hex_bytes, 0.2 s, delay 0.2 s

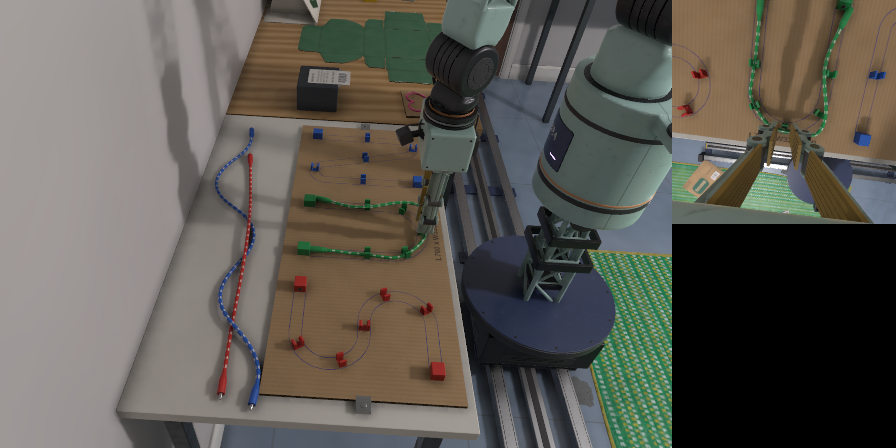R 214 709 758, 0 100 0, 5 0 100, 23. Camera 757, 3 70 72, 100 -4 0

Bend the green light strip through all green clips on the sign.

80C80186E800800800DE0
